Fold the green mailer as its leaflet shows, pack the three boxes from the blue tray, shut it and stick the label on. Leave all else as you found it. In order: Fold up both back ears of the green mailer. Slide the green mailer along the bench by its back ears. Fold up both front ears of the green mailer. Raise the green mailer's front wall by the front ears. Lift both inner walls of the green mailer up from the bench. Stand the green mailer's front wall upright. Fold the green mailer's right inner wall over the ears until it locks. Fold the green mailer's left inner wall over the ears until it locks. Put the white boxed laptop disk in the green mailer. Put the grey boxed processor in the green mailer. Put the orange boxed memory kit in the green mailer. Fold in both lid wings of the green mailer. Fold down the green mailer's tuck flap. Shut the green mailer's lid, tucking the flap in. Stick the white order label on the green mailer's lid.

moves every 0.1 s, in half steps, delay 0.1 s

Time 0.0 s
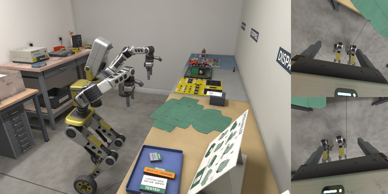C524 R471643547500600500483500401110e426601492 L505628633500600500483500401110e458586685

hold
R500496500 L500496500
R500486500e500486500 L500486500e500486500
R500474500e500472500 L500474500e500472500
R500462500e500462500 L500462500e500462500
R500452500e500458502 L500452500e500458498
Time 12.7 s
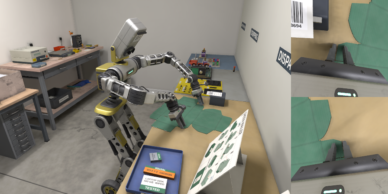C524 R557674517545588483446512417023e486600477 L607674593533588466445488417023e547595662

R508498514 L492498486
R505490509 L495490491
R506474510 L494474490e498484501
R507460512 L492460486e498480501
R511450519507500496500 L487452480495502503500e496478505
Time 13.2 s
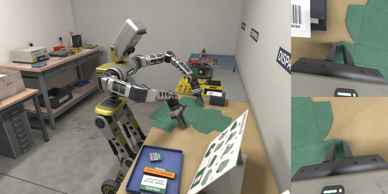C524 R558670518544588482445511417024e487597478 L606669591534588467446489417024e546592662

R514452522509500495500 L486456478490500506500e495484508
R501486506510498494500 L497488495490500506500
R488526484510498494500 L509528515490502506500
R485546479514500492500 L514546519486502508500
R490542487513500490500 L508542514486500508500
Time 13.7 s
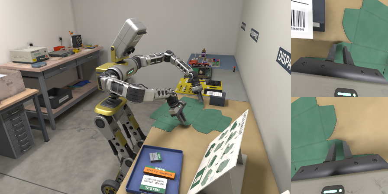C524 R557669517549587490446521418022e483598474 L607669592529586458446479419023e546595664

R500526500 L501526502
R506510510 L494506490500500500500
R506500510498500501500 L492490486509500495500
L493478488514500492500
L489466481512500493500
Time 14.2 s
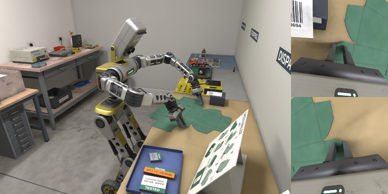C524 R558673518551586491446523419023e482601474 L606670591531587461446482418024e546594663

L483458475e502464487
L476458465497502502500
L471462457491502508500
L463472447489500509500
L460484438
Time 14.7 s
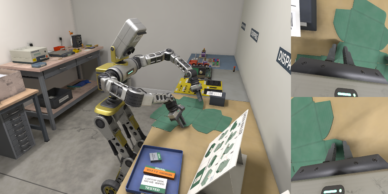C524 R558673518551586492447524419022e483601474 L600660582529586459447479418023e546588661

L458502434500500500500
L459522436505500497500e513484448
L465548446505500497500e514496442
L474558462505500497500e513524457
R502502499 L494516494503500498500e503520498
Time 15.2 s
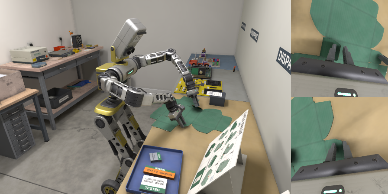C524 R558672518551586492447524419022e483601474 L590668567531587462446483418023e550588648

L516460526502500496500e493492527
L534450552507500493500
L541478564514502492500
L529524551517500490500
R500500500 L511556529517500490500
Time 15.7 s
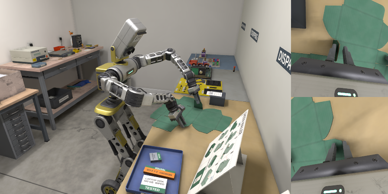C524 R558673518551586492447524419022e483601474 L597663578537588470445494417023e548587655

L500546512512500493500
hold
hold
hold
L500500500500500500478
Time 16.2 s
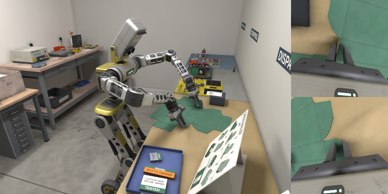C524 R558673518551586492447524419022e483601474 L597669580539588474445500416023e549589653

hold
hold
hold
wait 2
R502494503497500502500
R504484507491500505500
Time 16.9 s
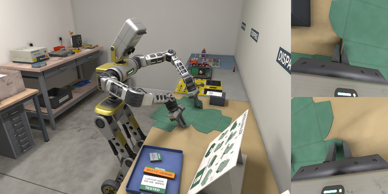C524 R558673518551586491447523419022e483601474 L597669580540588475445501416003e549589653

R507472512489500509500e525472522 Le500500500
R510462517491500508500e527468526
R517458527497498502500e520474521 Le500508504
R524458535509498495500e514484515
R520468532512500493500
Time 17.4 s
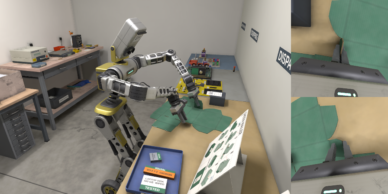C524 R561664522547587486446516417023e488594479 L597669580540588475445501416003e549590653

R510484517
hold
hold
hold
R518494526502500499500
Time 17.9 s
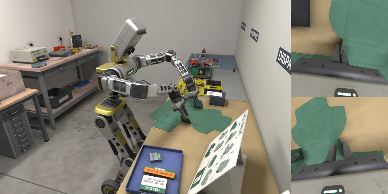C524 R563660526549587490446521418022e489594480 L597669580539588475445500416003e549590654

R536492555
R543506567498500501500
R540524562495500503500
R534548552495500503500e541522564
R524556539497500502500
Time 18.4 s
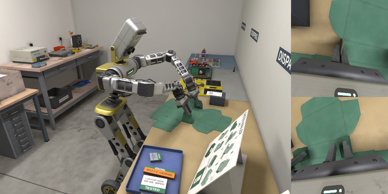C524 R572663540548587488446519418022e501598495 L597669580539588474445500416003e549590654

R504512507497500502500
R484460474497500502500
R468452447491500505500
R457478437486500508500
R465524454483500510500e492496486
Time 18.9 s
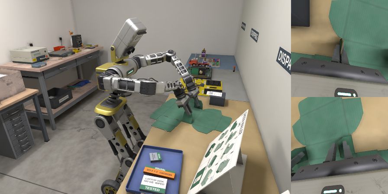C524 R569661535545588483445512417022e498594491 L597669580539588474445500416003e549590654

R478556479483500510500e507510512
R488544496488500507500e509512515
R497514499
hold
hold
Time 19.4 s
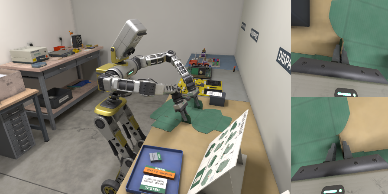C524 R565669531539588474445500417022e499596493 L597669580539588474445500416003e549590654

hold
R500500500501500502478
hold
R500500500500500500500
hold
R504500495 L502500496
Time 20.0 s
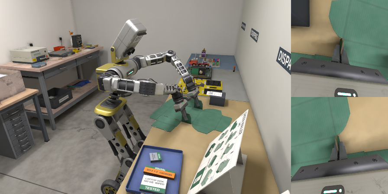C524 R565669531539589474445500416003e499596493 L597669580539588474445500416003e549590654

R509500485500498500500 L507500489500498500500
R523500469500494500500 L514500477500494500500e507494470
R536500452500492500500 L522500463500492500500
R545502440500490500500 L527502453500490500500
R549502435500488500500 L529502447502488499500
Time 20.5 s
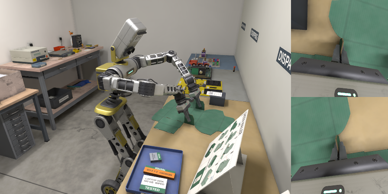C524 R571669523540589477449500414003e498597490 L601669574540588476449500414003e551591644

R551502434499488498500 L530500446502488499500
R551502434499490498500 L530500446500488500500
R549502435497490499500 L529500447500490500500
R549502438497490499500 L529500447500490500500
R540502447497492499500 L522500456500490500500
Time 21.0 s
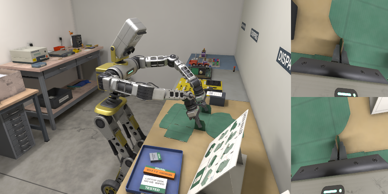C524 R585669505542589481459500409003e497601490 L609669559543588481459500409003e551596626

R527502464499494498500 L515500470
R515502482499496498540 L508500486500496500540
R506502491498498501540 L504500495500498500540
R503502498498500501540 L501500497500500500540
R501498502499500498525
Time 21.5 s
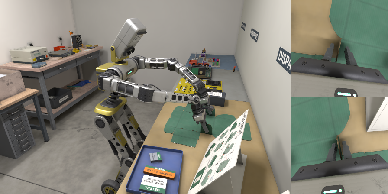C524 R590670498543589483463500407043e498603492 L612669553544588483463500407056e550598620

L500500500
R500498500
R481494507505502497500e486482478 L483496510497500502500
R445486517513500494500 L449486529487500506500e509464569
R414480520517500494462 L425480546483500506463e507452596
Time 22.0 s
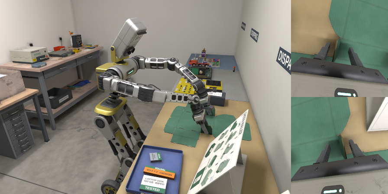C524 R587669499545588485463503407060e494600485 L609669555542588480463497407060e551595627

R400484517514500496500 L417484556487500506500
R399492510509500499500 L418492562493500504500
R399500503 L424498568498500504500
R398500499 L426500571e484484580
R397502500 L425502574e480488578
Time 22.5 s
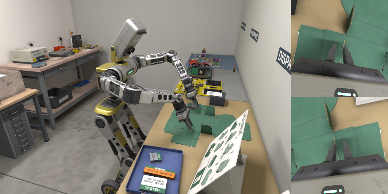C524 R560666502547588493463512408022e474596468 L588666571539588473463488408023e549587652

R396502498501500502500 L427502573501500502500e475492578
R397502497 L427504573e471508583
R417502499 L440504560e473522571
R458502500 L471500529501500502500e485516537
hold
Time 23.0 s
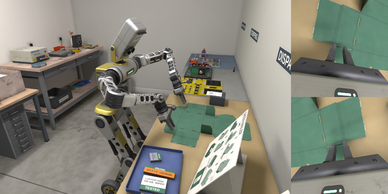C524 R535666502547588493463512408022e457596461 L570666589539588473463488408023e542589670

L502502499
hold
hold
R501520502 L502520499500502500500
R500538504 L503540498
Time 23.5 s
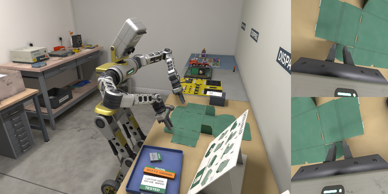C524 R535667502547588493463512408022e458597461 L570666588538588473463488408023e543590669

R500540504501500502500 L502542499
R502530503 L498530497
R505516511 L494514490
R506504517 L494504483
R507498515500500500500 L495498484
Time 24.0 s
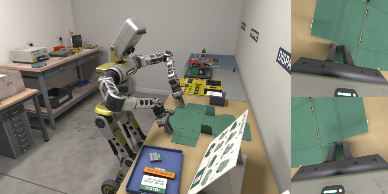C524 R536674504546589493463512408022e461600462 L569674587538588473463489408024e545594666

R505490509 L496490490
R504474510e503482501 L495474489e498496501
R504458514503498498500 L494460487e498476497
R509450523507498496500 L491452477492502502500e497468499
R510454524510498496500 L490454476490502504500
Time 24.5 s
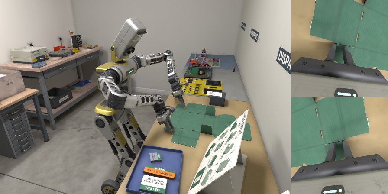C524 R536668505546589492462511408024e462596462 L569668586539589474463489408025e544590666

R501486506511498495500 L497486495489502505500
R491528482511500495500 L506526517487502506500
R490546476513500494500 L509544523485500507500
R493542485515500493500 L507542515485500507500
R500526500 L500526500
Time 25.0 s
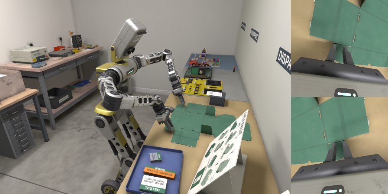C524 R536670504549587501463522410022e454600460 L570670587534587464463477410023e541594673

R506508510 L495508489500500500500
R505500511498500501500 L496490486509500495500
L494476487515500493500
L490464480513500494500
L488458472e510468470
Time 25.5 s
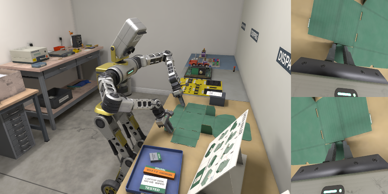C524 R536673504550587502463523410023e456601460 L569669586537588470463484408024e544592668

L484458463497502502500
L481462453489502505500
L475470440487500506500
L472482431
L470504427500500500500
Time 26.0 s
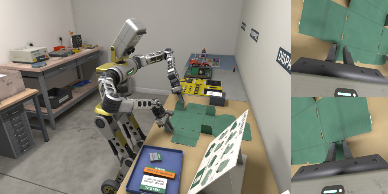C524 R536672505550587502463524410022e456601460 L564660573535587465464478409023e547588659

L472524431505500497500e523504411
L476548442505500492500
L482554459501498486500
L497510495495496480500
L511458529493496474500
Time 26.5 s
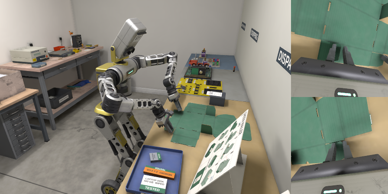C524 R536673505550587503463524410022e456601460 L558669559542585468463483409023e551593641

L524450558498496471500e492476552
L527478570505498469500e490486546
L521524553510498466500
L511556529510498466500
L502546511506500480500
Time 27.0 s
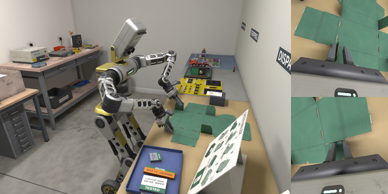C524 R536672505550587503463524410022e456601460 L563665572566569470462496408023e551595647

hold
hold
L499500498500500500478
hold
hold
